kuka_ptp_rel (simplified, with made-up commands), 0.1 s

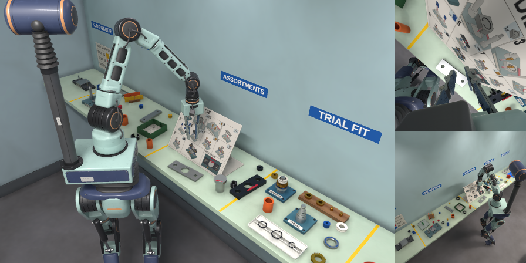R joints 28 25 -41 121 25 42 -100, 208 -357 170, 0 0 -100, 24 -97 0, 29. Torso joints 420. Base. Camera -1219 -329 1089, 84 -3 -53, -4 -100 0

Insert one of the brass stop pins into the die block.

PTP_REL {A1 -0.08, A2 0.04, A3 0.00, A4 -0.03, A5 -0.02, A6 0.00, A7 0.10}
SET_base({forward -17.4, left -18.3, turn_left -0.44})
